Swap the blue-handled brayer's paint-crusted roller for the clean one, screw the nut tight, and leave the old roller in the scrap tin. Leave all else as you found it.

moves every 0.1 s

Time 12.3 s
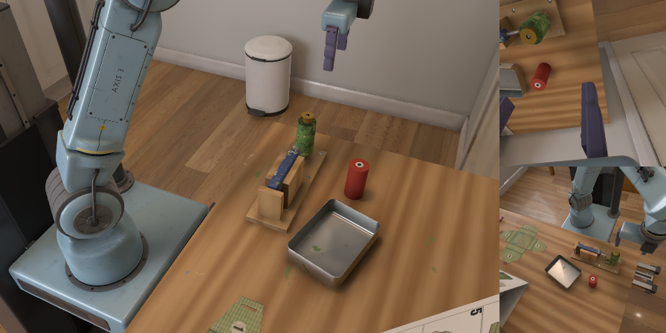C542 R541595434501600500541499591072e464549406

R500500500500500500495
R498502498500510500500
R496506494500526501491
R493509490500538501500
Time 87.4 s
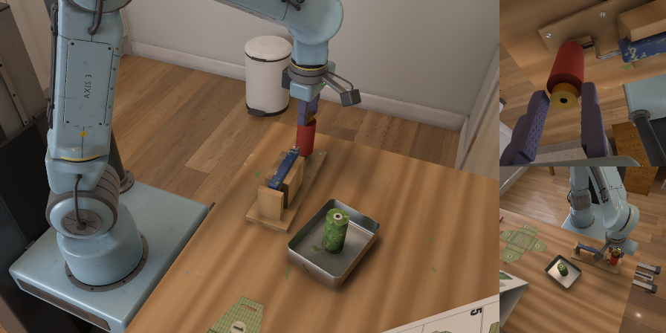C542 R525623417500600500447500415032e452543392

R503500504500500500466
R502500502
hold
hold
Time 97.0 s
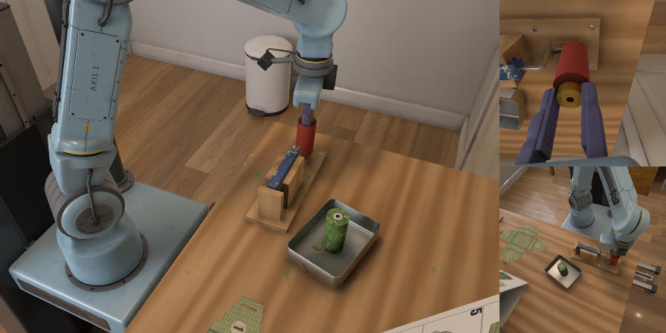C542 R528623423501600499533501594022e454544400

R504501498500553500500
R504500497500555500500
R503500497501554500500
R502501496501554500500
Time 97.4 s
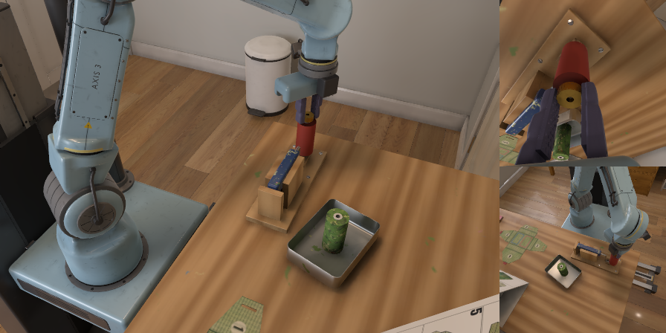C542 R529623421500600500591500541022e454545402

R501501495500553500500
R501501495500554500500e498501508
R499501495500553500500
R498501495499553500500
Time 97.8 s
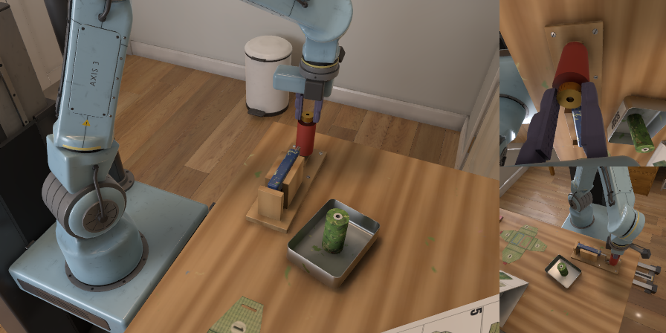C542 R529623419501600500593499462022e453545405

R497501496500553500500
R497501497500545501500
R497501498500535501500
R498501499500520500500
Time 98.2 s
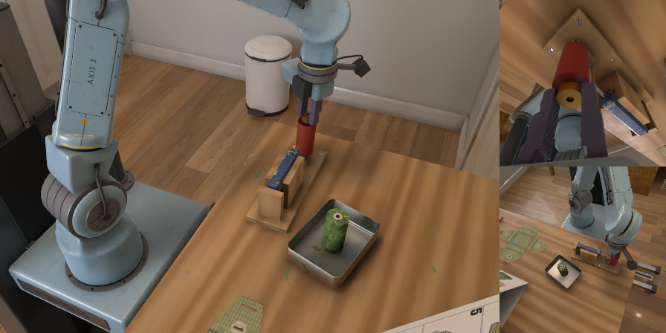C542 R528623418500600500554500416022e452545407

R499501500500507500512
hold
hold
hold
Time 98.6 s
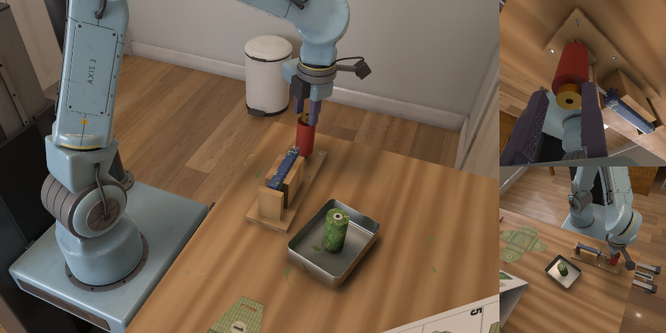C542 R528624418500600500552500414035e452545407

R500499500500499500500
R502499499500491500500
R505499498500481500500
R506499500500467500500
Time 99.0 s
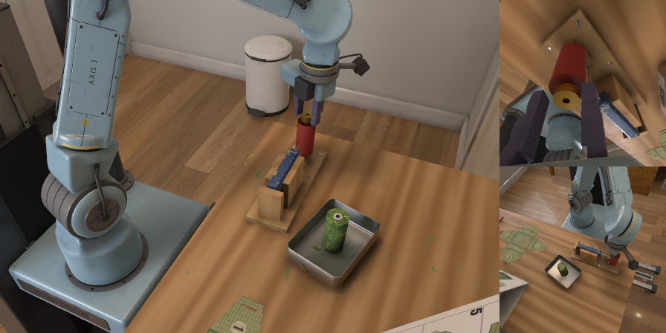C542 R529623417500600500568500427035e453545407

R505499503501455500500
R503500506501448500500
R502500507500446500500
R501500508500445500500
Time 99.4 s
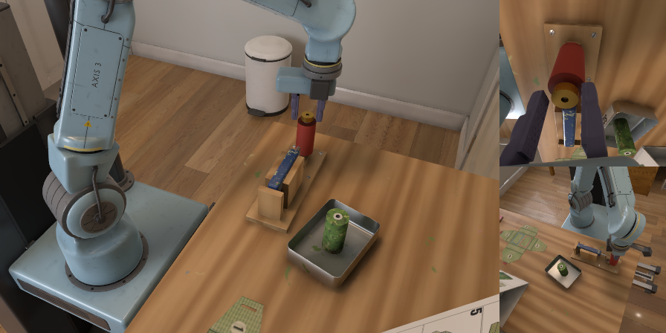C542 R531623420500600500600500495035e455546404

R500500508500445501500
R498500508500445501500
R496500507501445500500
R495500505501445500500
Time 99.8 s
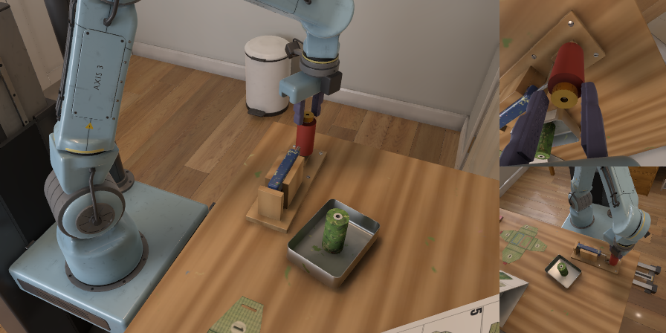C542 R530623423500600500571500570035e455545402

R494500504500445500500
R493500504500446500500e495498497
R492500502501447500500
R492500500500447500500
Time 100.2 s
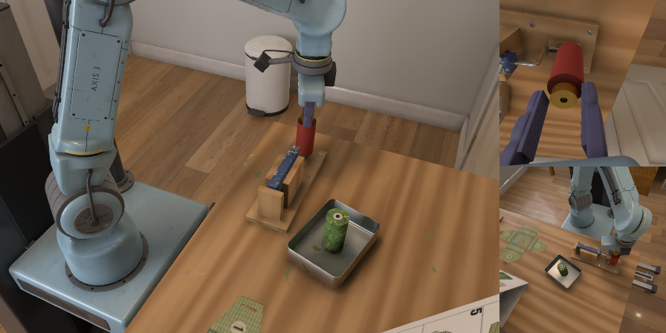C542 R526623424500600500498500600035e454545400

R493500498500448500500
R493500498500448500500
R494500496500449500500
R494499495501449500500
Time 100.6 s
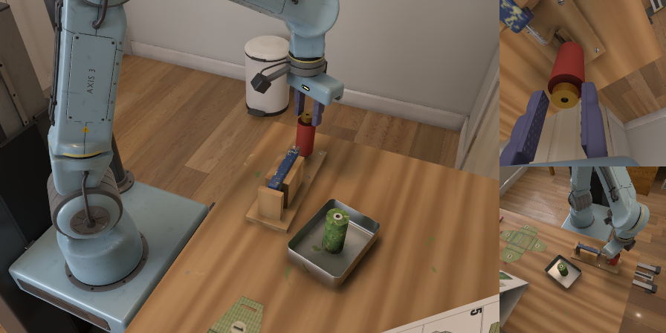C542 R524623423500600500428500570035e452544397

R495500494501450501500
R497500493500452500500
R498500493500452500500
R499499493500452500500
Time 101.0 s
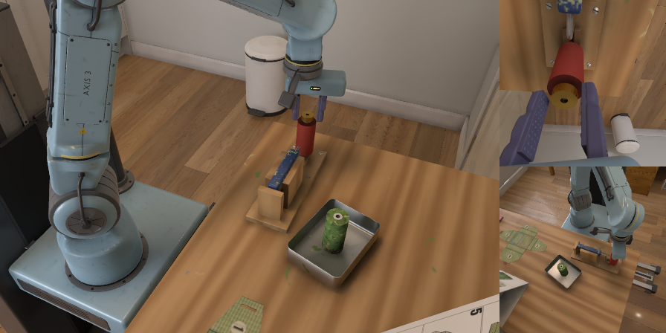C542 R522623420500600500400500504035e451543394

R501500493501452500500
R502500494501452500500
R503500494500453500500
R503500495500455500500
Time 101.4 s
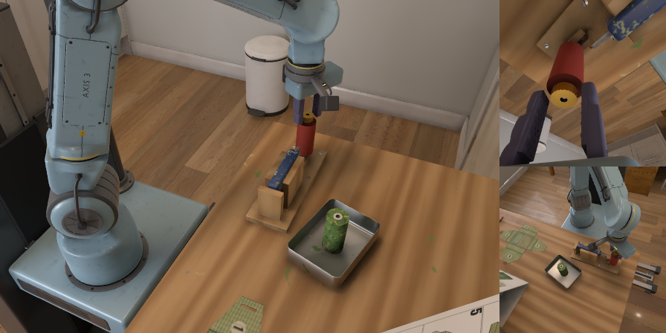C542 R523623417500600500422500437035e451543392

R504500495500462500500
R503500497500473500500
R502500499500486501500
hold
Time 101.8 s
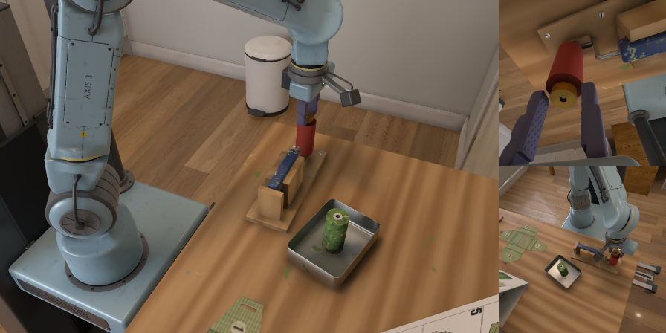C542 R524623416500600500447499415035e452543391

hold
hold
R501501502500501500497
R502502504500501500466
R502501503
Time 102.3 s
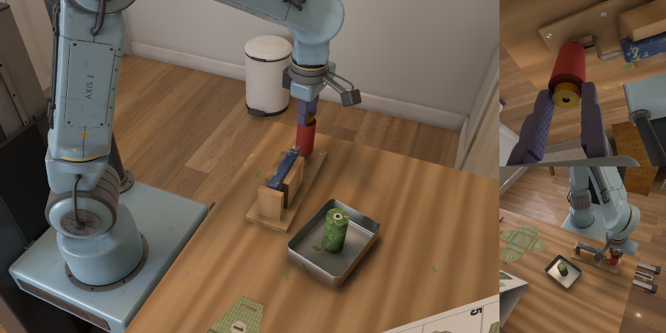C542 R525623417500600500447500415024e453543391

R501500501500500500500
R500500500
R500500500500502500500e498500504
R499500501500514500500
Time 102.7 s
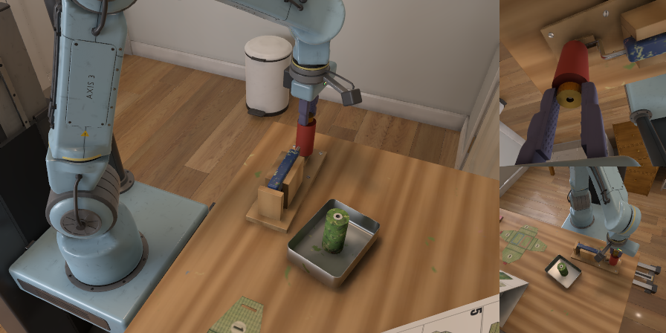C542 R525623417500600500446500416022e453544392

R498500502500529499500
R497500502500540499500
R497500504500545500500
R498501504500548500500
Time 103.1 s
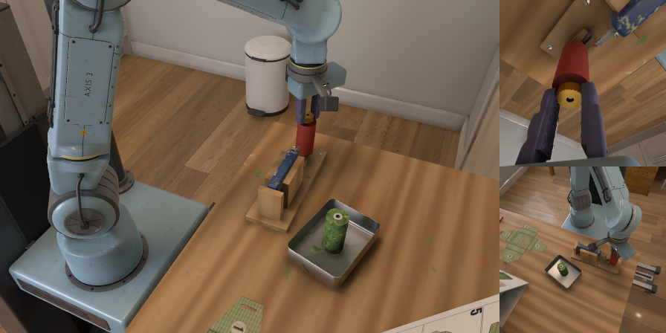C542 R524623419500600500410500457022e452543393

R499501505499548500500
R499500505500548500500
R500500505500549500500
R501501505500549500500
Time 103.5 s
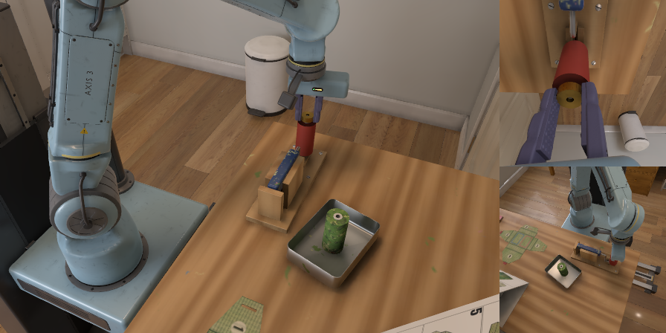C542 R524623421501600500404501528022e452543395

R502501504500550501500
R503500504500550501500
R503500503500551501500
R504501503500551500500
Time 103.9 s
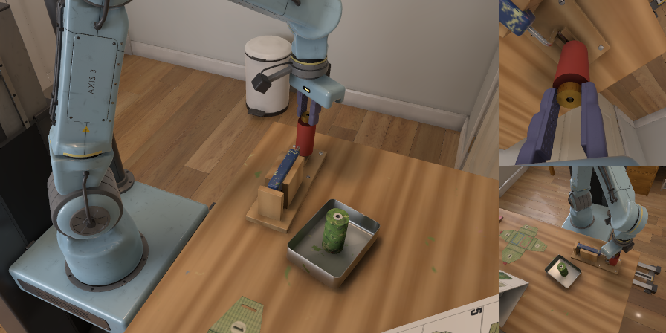C542 R525624422500600500450501586022e453544397

R504501502500550500500
R505500501500552500500e502502509
R505500500501553500500e502502509
R505501499501553500500
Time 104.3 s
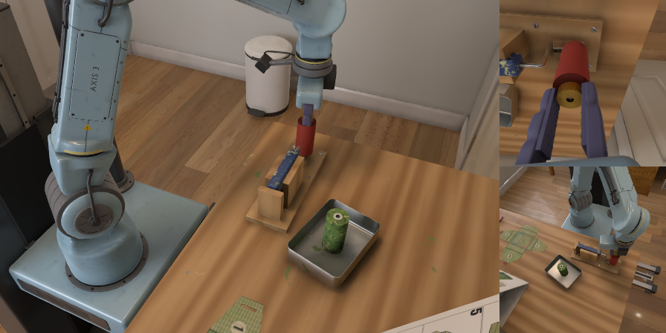C542 R527624423501600499525501597022e454545401

R504501498501553500500
R504501497500553500500
R503501496500554500500
R502501496500553500500
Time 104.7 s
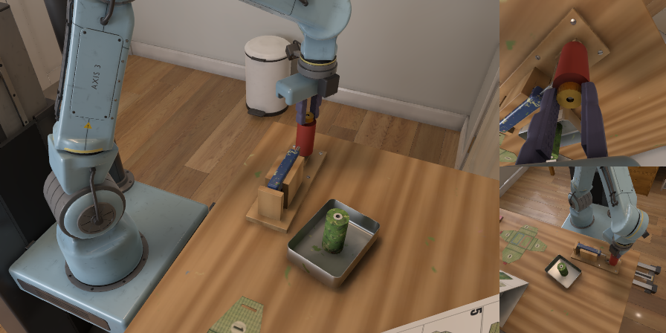C542 R529624421500600499587500550022e454545403

R501501495500553500500
R500501495500553500500
R499501495500553500500
R498501496500553500500e497500508
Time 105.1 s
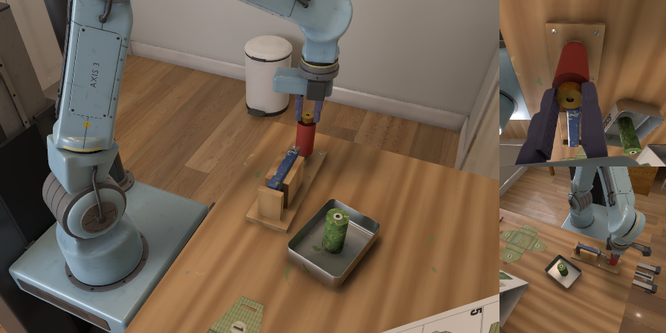C542 R529624419501600500596499473022e453545404

R497501496500554500500e496500509
R496501496500553500500
R496501497500545500500
R497500498500535500500
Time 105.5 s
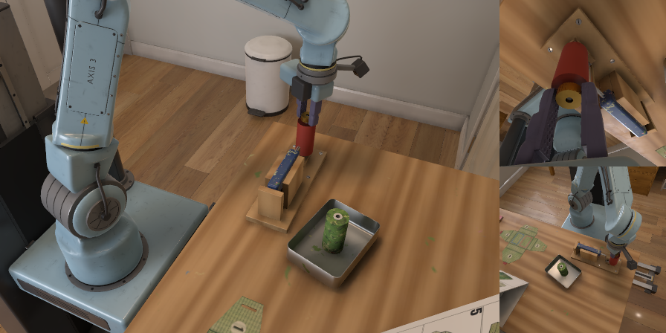C542 R528624417500600500553500415023e452545407

R498500499500520500500
R499500500500507500500
hold
hold
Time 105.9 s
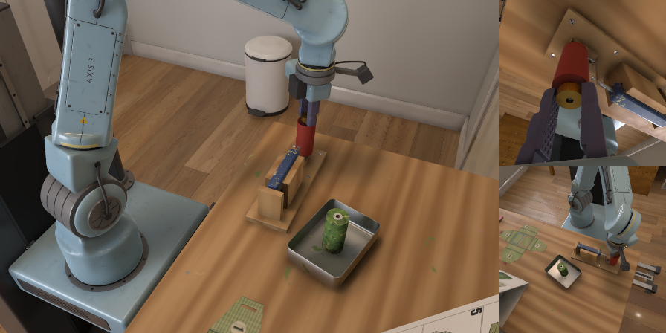C542 R528624417500600500537500407023e451545408

R500500500500501500517
hold
hold
hold
